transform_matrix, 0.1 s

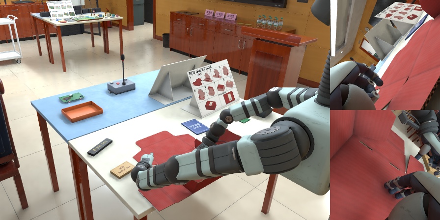R 502 -13 795, -11 4 -99, 33 94 1, 81, tips 13 -9 104, 18 88 105, 4 88 105, -11 89 102. L 645 157 800, 36 -39 -85, -57 62 -53, 29, tips 14 -11 91, 13 -68 91, 5 -37 63, -8 -34 56. Base. Camera -193 806 1629, 67 -59 -45, -65 -76 2
right matrix: -0.937 0.331 -0.107 0.502 0.329 0.943 0.044 -0.013 0.116 0.006 -0.993 0.795; gripper: 0.081; thumb: 0.013 -0.009 0.104; index: 0.018 0.088 0.105; middle: 0.004 0.088 0.105; ring: -0.011 0.089 0.102
left matrix: -0.735 -0.575 0.360 0.645 -0.678 0.624 -0.388 0.157 -0.001 -0.529 -0.848 0.800; gripper: 0.029; thumb: 0.014 -0.011 0.091; index: 0.013 -0.068 0.091; middle: 0.005 -0.037 0.063; ring: -0.008 -0.034 0.056
base: 0.000 0.000 0.000

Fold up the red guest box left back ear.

right matrix: -0.937 0.332 -0.108 0.501 0.330 0.943 0.037 -0.015 0.114 -0.001 -0.994 0.784; middle: 0.003 0.088 0.105; ring: -0.011 0.088 0.102
left matrix: -0.733 -0.573 0.367 0.642 -0.680 0.618 -0.394 0.145 -0.001 -0.538 -0.843 0.824; thumb: 0.015 -0.010 0.090; index: 0.013 -0.068 0.092
